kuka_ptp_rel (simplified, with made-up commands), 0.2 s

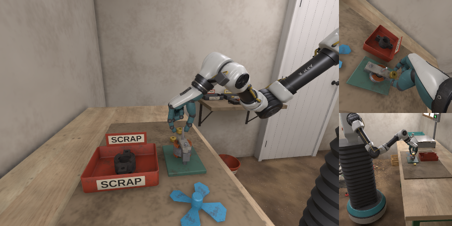R joints 15 34 107 15 -88 35, 484 -434 104, 0 0 -100, 87 -50 0, 13, tips 12 27 124, 16 66 125, 7 45 63, -10 43 56, -22 41 51. Torso joints 423. Base. Camera 759 -69 307, -51 -80 -31, -85 53 2

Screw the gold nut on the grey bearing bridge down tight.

PTP_REL {A1 0.62, A2 1.46, A3 1.37, A4 1.38, A5 -1.36, A6 0.59}
GRIP(23.8)
SET_thumb({thumb_x 1.8, thumb_y -6.0, thumb_z 0.0})
SET_index({index_x 0.0, index_y 6.9, index_z 0.2})
SET_middle({middle_x 0.0, middle_y -1.1, middle_z 5.0})
SET_ring({ring_x 0.1, ring_y -1.3, ring_z 4.3})
SET_little({little_x -0.7, little_y 0.9, little_z 2.2})
